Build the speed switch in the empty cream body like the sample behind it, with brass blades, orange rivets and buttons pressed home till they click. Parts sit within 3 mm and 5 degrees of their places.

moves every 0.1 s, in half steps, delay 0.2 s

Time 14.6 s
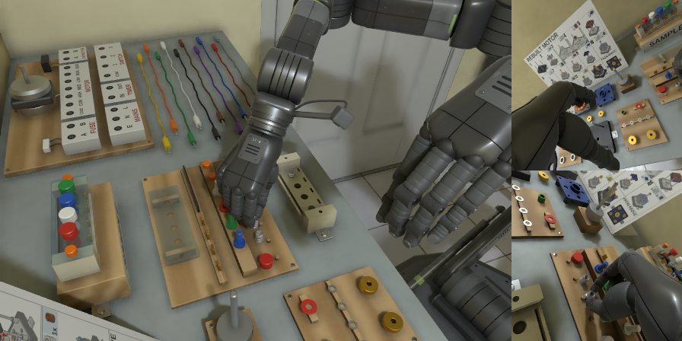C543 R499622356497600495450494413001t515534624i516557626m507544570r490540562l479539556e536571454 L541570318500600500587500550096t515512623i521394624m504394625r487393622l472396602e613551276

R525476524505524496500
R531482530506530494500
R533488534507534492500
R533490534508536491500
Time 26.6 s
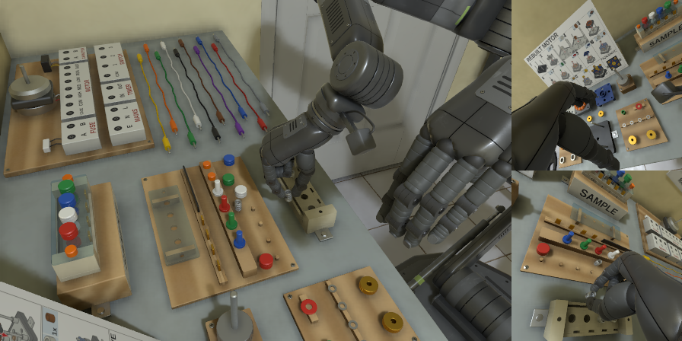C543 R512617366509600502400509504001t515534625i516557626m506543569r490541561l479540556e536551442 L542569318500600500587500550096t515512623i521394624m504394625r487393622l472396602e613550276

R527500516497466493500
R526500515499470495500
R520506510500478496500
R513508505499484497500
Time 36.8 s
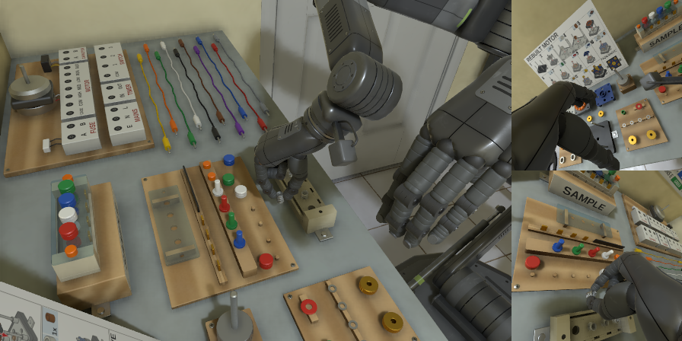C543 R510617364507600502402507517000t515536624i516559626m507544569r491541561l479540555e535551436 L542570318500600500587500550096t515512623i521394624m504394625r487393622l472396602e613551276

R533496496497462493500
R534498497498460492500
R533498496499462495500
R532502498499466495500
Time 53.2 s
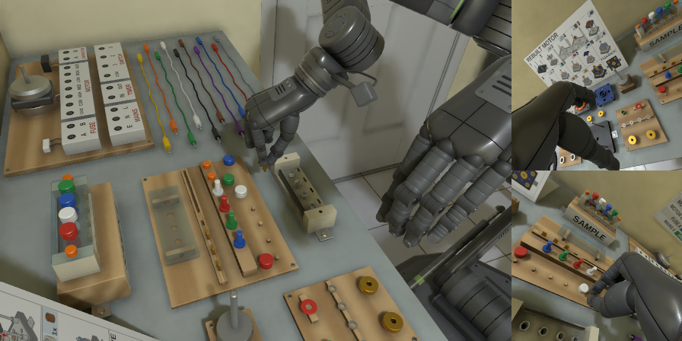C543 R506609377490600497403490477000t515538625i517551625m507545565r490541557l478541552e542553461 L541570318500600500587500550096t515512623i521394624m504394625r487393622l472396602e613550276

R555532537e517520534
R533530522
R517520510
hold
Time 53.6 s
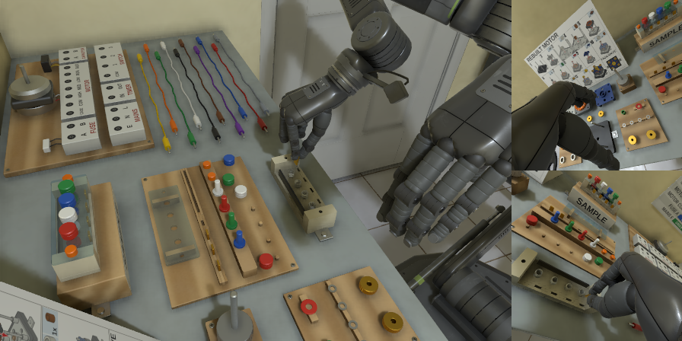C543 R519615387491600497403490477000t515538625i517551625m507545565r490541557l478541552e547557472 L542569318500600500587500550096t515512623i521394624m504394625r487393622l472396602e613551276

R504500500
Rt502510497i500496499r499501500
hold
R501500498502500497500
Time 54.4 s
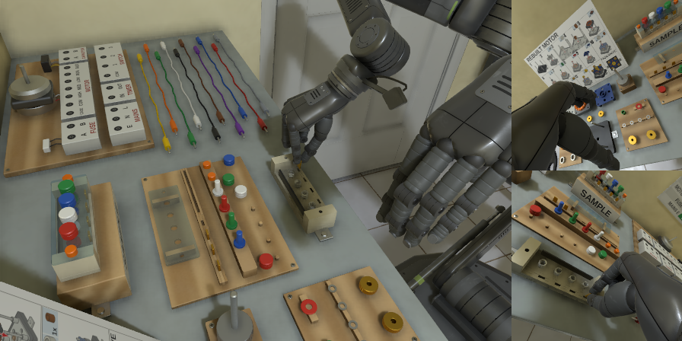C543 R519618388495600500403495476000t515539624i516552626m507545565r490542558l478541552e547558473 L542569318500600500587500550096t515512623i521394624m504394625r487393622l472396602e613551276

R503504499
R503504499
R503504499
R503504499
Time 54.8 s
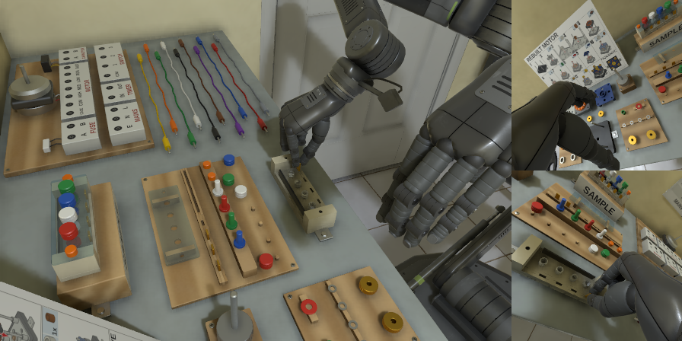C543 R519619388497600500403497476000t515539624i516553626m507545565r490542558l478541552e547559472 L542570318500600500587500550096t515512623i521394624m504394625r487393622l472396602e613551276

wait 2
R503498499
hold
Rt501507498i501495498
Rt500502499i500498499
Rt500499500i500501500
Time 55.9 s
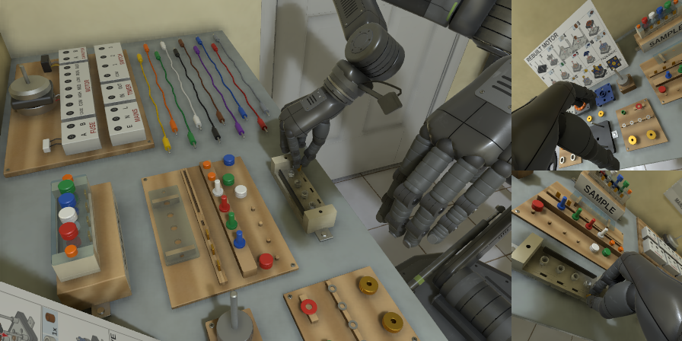C543 R519621388496600500403496476000t515536625i517551625m507545565r490542558l478541552e547559472 L541570318500600500587500550096t515512623i521394624m504394625r487393622l472396602e613551276

Ri499510499m500499505r500500503l500500503
Rt500498500i499506499m500500506r500500504l500499503
Rt500501500i500502500m500500503r500499503l500500503
R503496499m500500502r500500502l500500502
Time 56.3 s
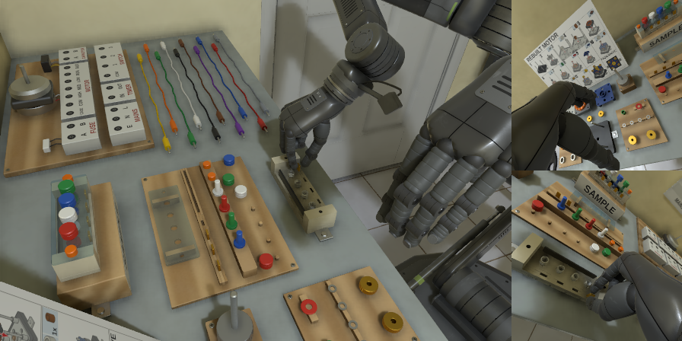C543 R519621388496600500403496476002t515534624i516557626m507544567r490542559l478541553e547559472 L542569318500600500587500550096t515512623i521394624m504394625r487393622l472396602e613551276

R503486499m499500502r500500502
R504478500500498500500i500499500r500500502l500500502
R508478502501494498500m500500502r500500502
R513486505500488496500m500500502r500500502
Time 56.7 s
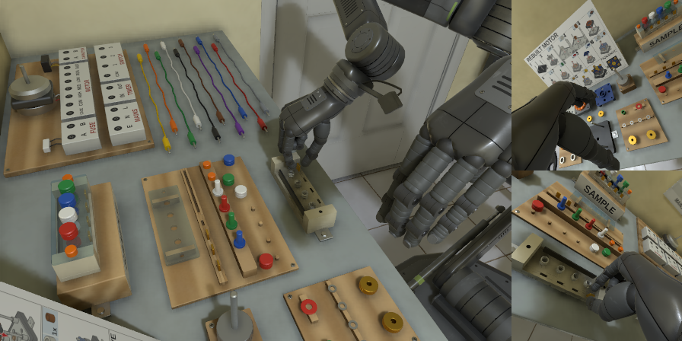C543 R519620388497600500403497476002t515535624i516560626m507544571r490541562l478541557e547559472 L541570318500600500587500550096t515512623i521394624m504394625r487393622l472396602e613551276

R516496507500486496500l501499501
R516504507500486496500r500499501
R511510504m500499501r500499501
R505514503l501499501
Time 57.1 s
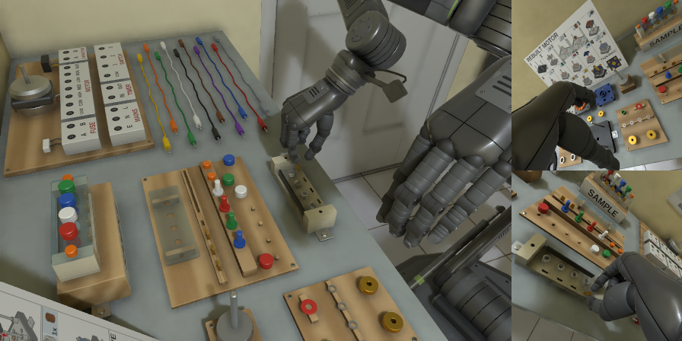C543 R521617389499600500405499469002t515535624i516559626m506544573r490541565l478540558e549559475 L542569318500600500587500550096t515512623i521394624m504394625r487393622l472396602e613551276

R503518502
R502518504501500498500
R504518505
hold
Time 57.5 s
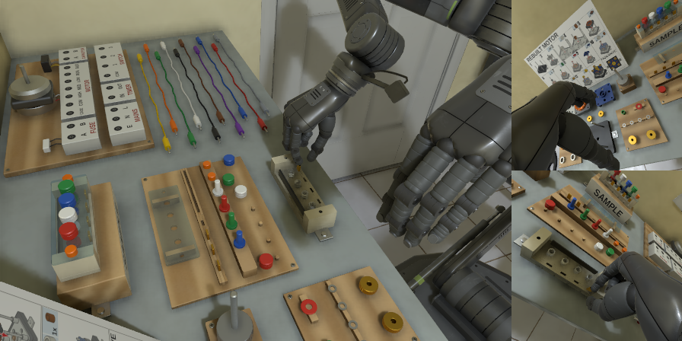C543 R522619389499600500406499466001t515535624i516558625m506543574r490540566l479539560e549561477 L542569318500600500587500550096t515512623i521394624m504394625r487393622l472396602e613551276

hold
R506504501
R505492499
R498482492i500502500
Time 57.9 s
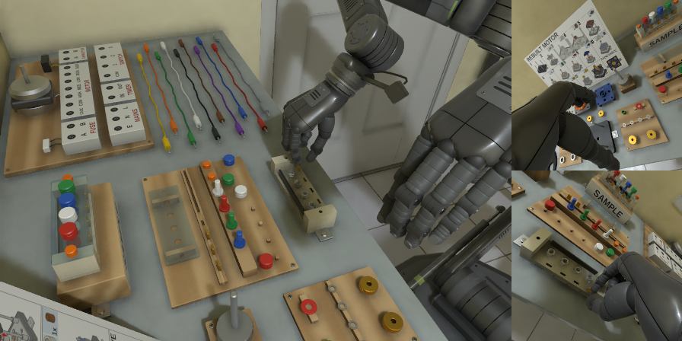C543 R522619389499600499406498466000t515535624i516558625m506543574r490540566l479539560e550561477 L542570318500600500587500550096t515512623i521394624m504394625r487393622l472396602e613551276

R487474483500502500500e491478483
R470468468499502502500i499500500
R455468455501504503500i500499500
R439470438500504504500i500499500
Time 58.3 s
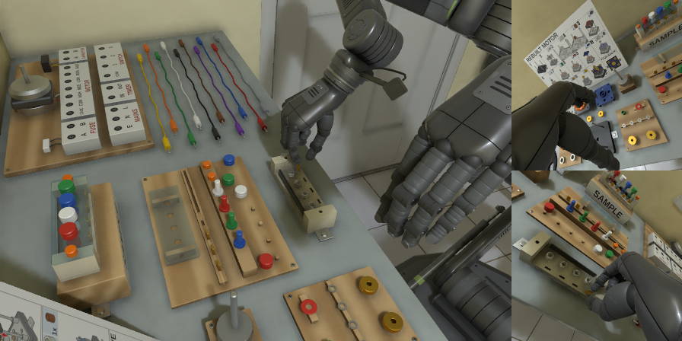C543 R521617388500600500406500466001t515535624i516559625m506543574r490540566l479539560e549559475 L541570318500600500587500550096t515512623i521394624m504394625r487393622l472396602e613551276

R428472429499506506500
R424474424497506505500e466476417
R422476423497508505500e469478412
R422484423499508506500e472484411
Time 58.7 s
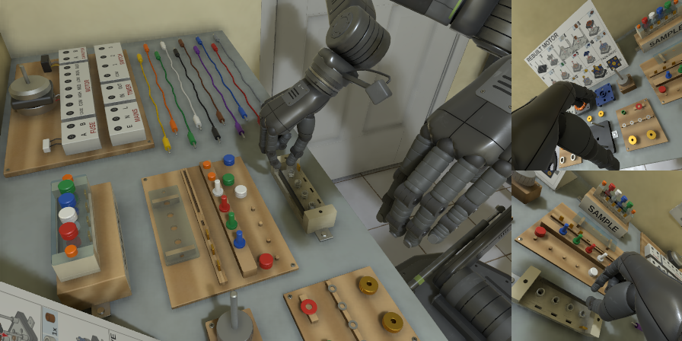C543 R509612377498600500405498469001t515535624i516559625m506543574r490540566l479539560e543554463 L542569318500600500587500550096t515512623i521394624m504394625r487393622l472396602e613551276

R422494423499508506500e473494409
R424508424498506508500
R426522428498506508500
R446542447499504506500
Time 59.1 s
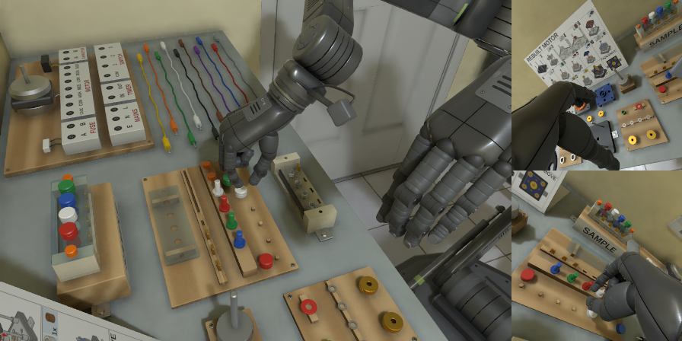C543 R494609362495600499404495474001t515535624i516559625m506543574r490540566l479539560e537550446 L542569318500600500587500550096t515512623i521394624m504394625r487393622l472396602e613550276

R465552465500504504500
R483552485
R496540495
R502522501
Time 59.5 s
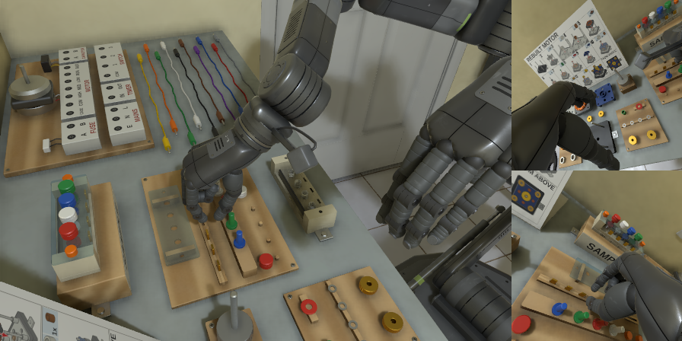C543 R482616350492600499403492477001t515535624i516559625m506543574r490540566l479539560e534555432 L541570318500600500587500550096t515512623i521394624m504394625r487393622l472396602e613551276

R504508500499500502500
hold
hold
hold
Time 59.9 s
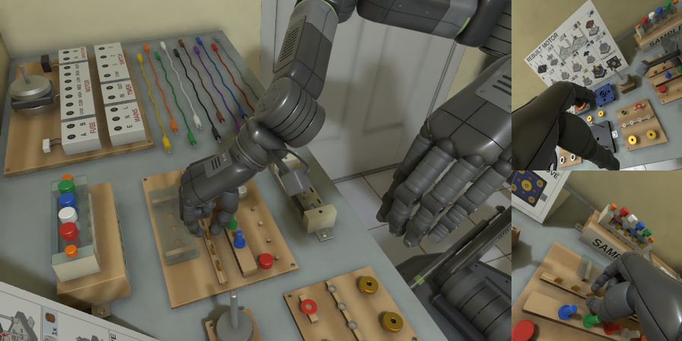C543 R481622349491600498403491478001t515535624i516559625m506543574r490540566l479539560e533558430 L542569318500600500587500550096t515512623i521394624m504394625r487393622l472396602e613550276

Rt500504500i501495500
hold
Rt500504500
Rt499504500i500495500
Rt500504500
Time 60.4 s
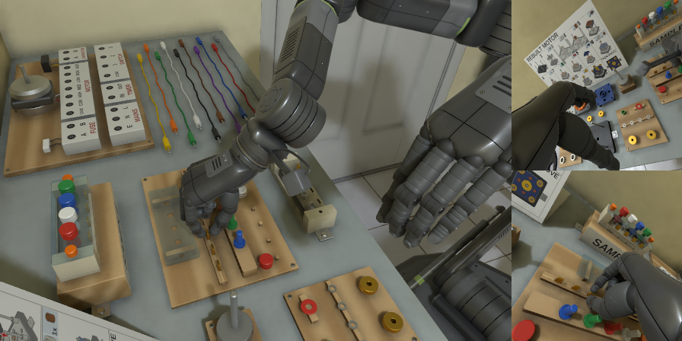C543 R481622350491600498403491478000t515538624i517556626m506543574r490540566l479539560e533558430 L542569318500600500587500550096t515512623i521394624m504394625r487393622l472396602e613551276

Rt500502499i500496498m500500499
R502488501t501506497i501493496m500500497r500500497l500500498
R502474501i501494497l501500497
R510452506t501511497i501492497m500500497
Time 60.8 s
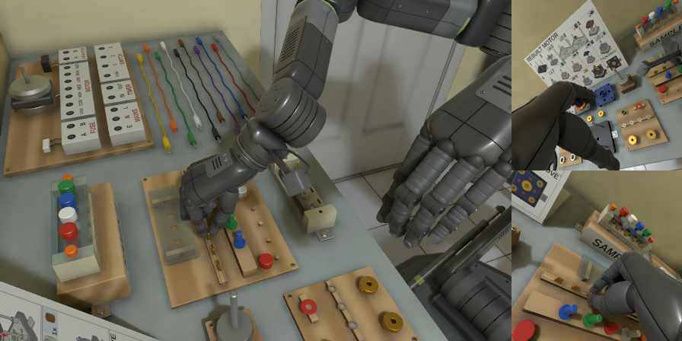C543 R481622349491600498403491478000t515539625i516553626m506543574r490540566l479539560e533558430 L542569318500600500587500550096t515512623i521394624m504394625r487393622l472396602e613551276

R526436518m500500497r500500497l501501497
R550436537t501508498m500500497
R575448554
R591470566i502490497m500500497r500501497l500500498e523476579
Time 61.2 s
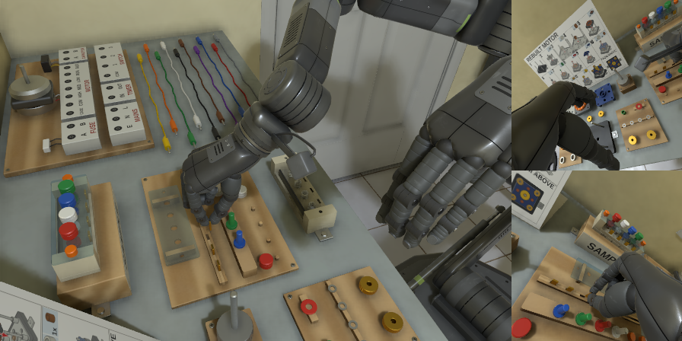C543 R483614351491600498403491478000t515540624i516553626m506543570r490540562l479539556e534554433 L541570318500600500587500550096t515512623i521394624m504394625r487393622l472396602e613551276

R599488573
R599506573
R599516573m500501498r500501498l500501499
R592524569
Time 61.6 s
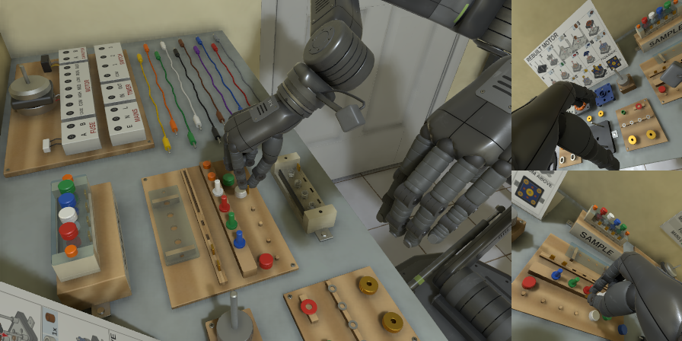C543 R499608363490600498403490478000t515540624i517553626m506543567r490541559l479540554e538549448 L542570318500600500587500550096t515512623i521394624m504394625r487393622l472396602e613551276

R584530562
R567534547
R545534529e508512526
R526526515
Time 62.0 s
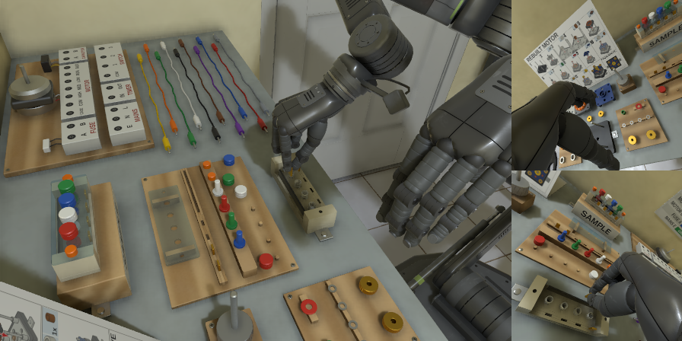C543 R516612377490600498403490478000t515540624i517553626m506544565r490542558l478541553e542553462 L542569318500600500587500550096t515512623i521394624m504394625r487393622l472396602e613551276

R510512506
hold
hold
hold
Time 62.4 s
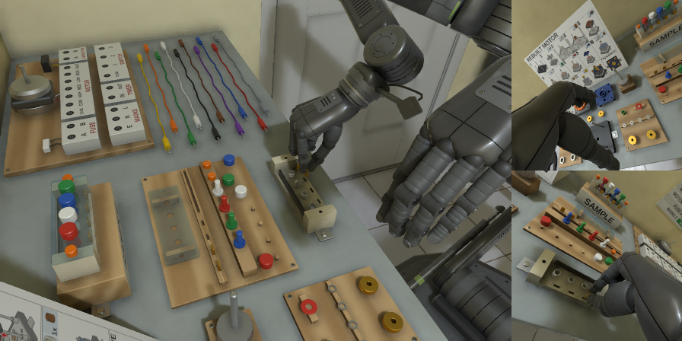C543 R522617381491600498403491478000t515540624i517553626m506544565r490542558l478541553e543555465 L541570318500600500587500550096t515512623i521394624m504394625r487393622l472396602e613551276

R503500499
R501504498500502500500
R501506498
R503506499
R503504499
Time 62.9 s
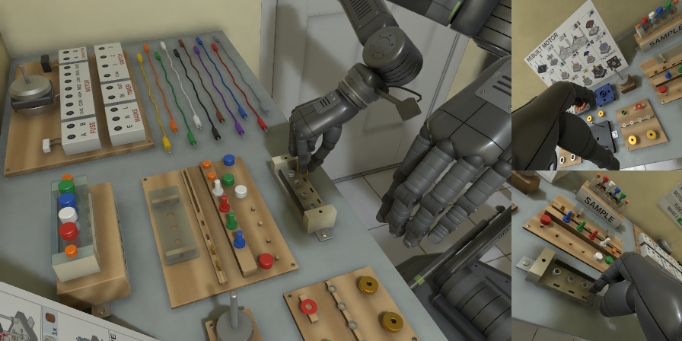C543 R522618381491600498403491478000t515540624i517553626m506544565r490542558l478541553e543555465 L542569318500600500587500550096t515512623i521394624m504394625r487393622l472396602e613551276

R503504499
R503504499
R503506499
hold
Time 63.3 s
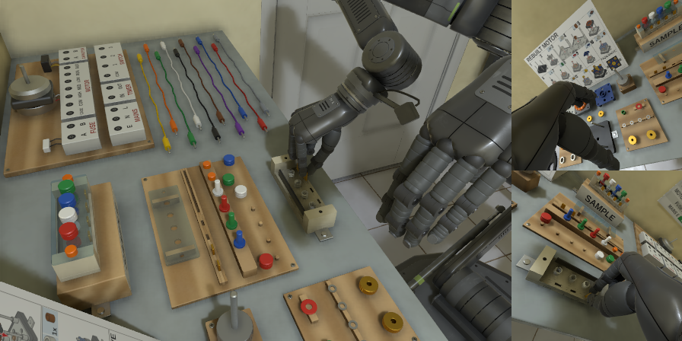C543 R522619381491600498403491479000t515540624i517553626m506544565r490542558l478541553e543556465 L542569318500600500587500550096t515512623i521394624m504394625r487393622l472396602e613551276

hold
hold
Rt501506499i500493498
Rt500502499i500498499
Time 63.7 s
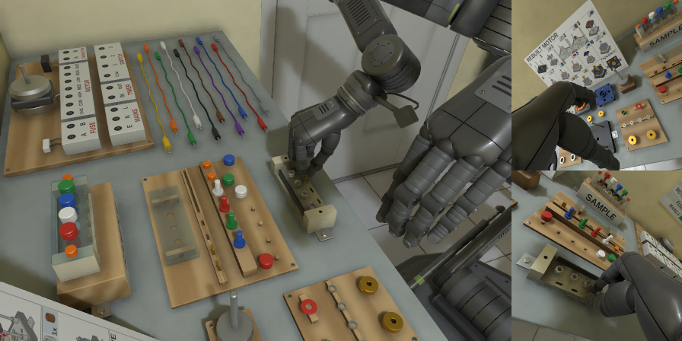C543 R522621381491600498403491478000t515540624i517553626m506544565r490542558l478541553e543556465 L541570318500600500587500550096t515512623i521394624m504394625r487393622l472396602e613551276

Rt500499500i500501500
hold
Rt500500499i500504501
Rt501499499i500505500
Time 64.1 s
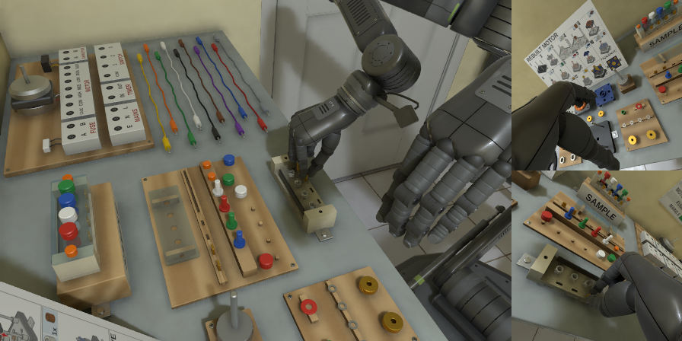C543 R522621381491600498403491478000t515537625i517552626m506544565r490542558l478541553e543556465 L542569318500600500587500550096t515512623i521394624m504394625r487393622l472396602e613551276

Rt500496500i499509500m500500501r500500501l500500501
Rt500496500i499509499m500499505r500498503l501498503
Rt500498500i499506498m500499507r500499506
Rt500501500i499502500m500498504r500499505l501498503
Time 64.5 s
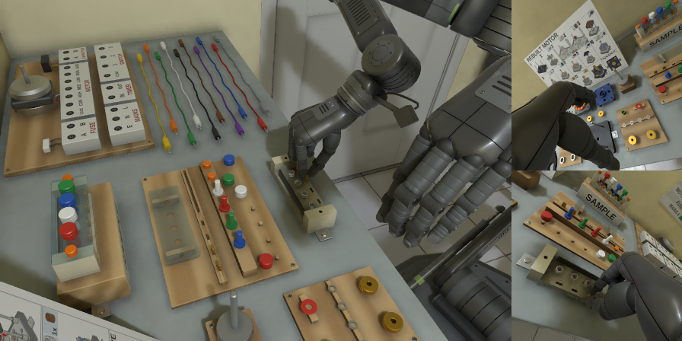C543 R522620381491600498403491478000t515536624i517555627m506544565r490542558l478541553e543556465 L542570318500600500587500550096t515512623i521394624m504394625r487393622l472396602e613551276

R503496499m500499503r500500504l500500502
R503488499i500499500m500500502l500500502
R503478499r500500502
R504480500501496498500i500499500m500501502r500500502l500500502
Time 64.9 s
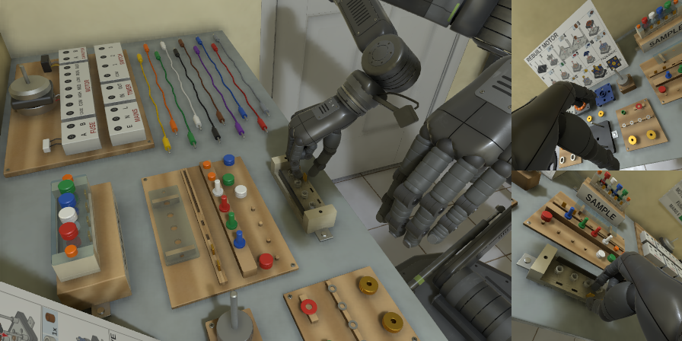C543 R522620381491600498403491479002t515534624i516560626m506542571r490540564l479538557e543556465 L542570318500600500587500550096t515512623i521394624m504394625r487393622l472396602e613551276

R508486502501490494500
R511494504501486491500
R513496505502486489500
R511500504503486490500
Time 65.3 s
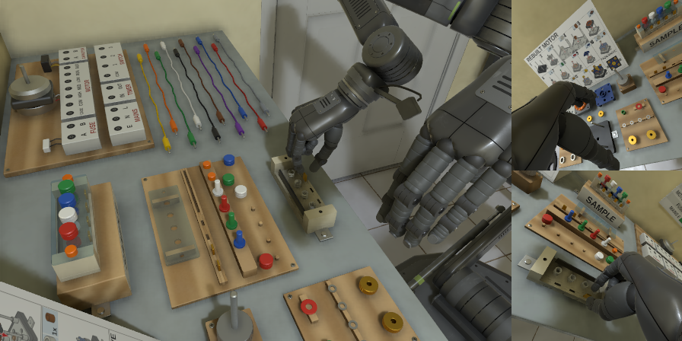C543 R522618381492600498403492477002t515535624i516559625m506543573r490540566l479539559e544555466 L542569318500600500587500550096t515512623i521394624m504394625r487393622l472396602e613551276

R510502503502488492500
R505510503
R505514503
R503518502
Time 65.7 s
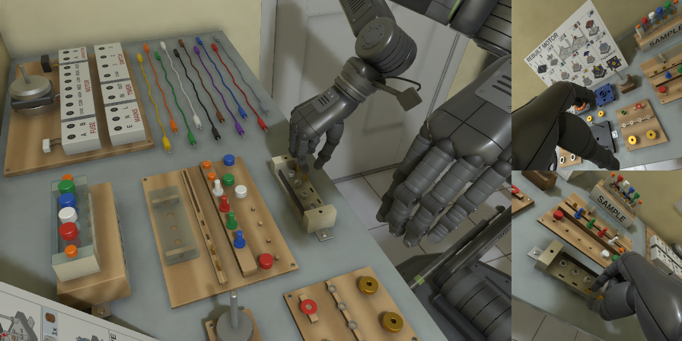C543 R524618383500600500406499467001t515535624i516559626m506543574r490540566l479539559e545556470 L542569318500600500587500550096t515512623i521394624m504394625r487393622l472396602e613551276

R505518503
R505518503
hold
hold
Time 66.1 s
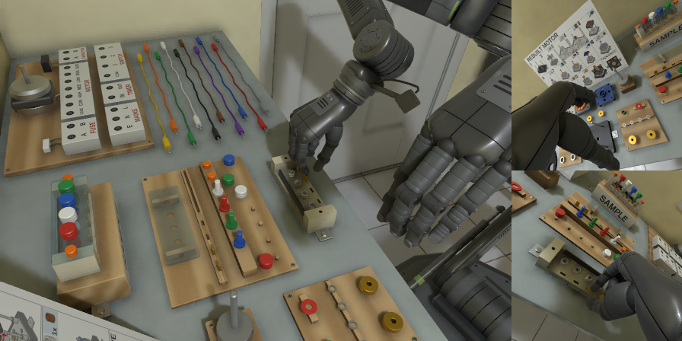C543 R524619383499600499406499466001t515535624i516558625m506543574r490540566l479539559e546557470 L542569318500600500587500550096t515512623i521394624m504394625r487393622l472396602e613551276

R506504501i500502500
R505492499
R498482492
R489476484
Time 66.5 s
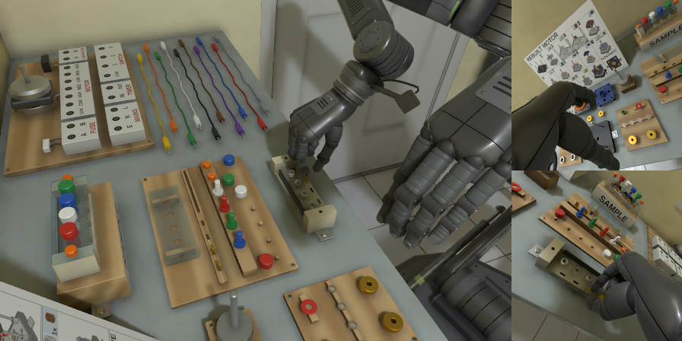C543 R524619383499600499406499466001t515535624i516558625m506543574r490540566l479539559e546558470 L542570318500600500587500550096t515512623i521394624m504394625r487393622l472396602e613551276

R473474470501502503500e487474467
R458476457501504503500i500499500
R443476440500506504500
R431478429498506503500
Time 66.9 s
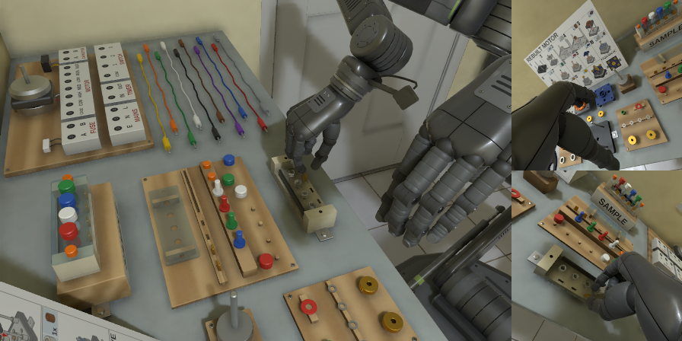C543 R522616380500600500406500466002t515535624i516559625m506544574r490540566l479539559e544555467 L542569318500600500587500550096t515512623i521394624m504394625r487393622l472396602e613551276

R424482424497506505500
R422486423499506506500
R423488422498508508500e477492414
R423494422498508508500e483494408
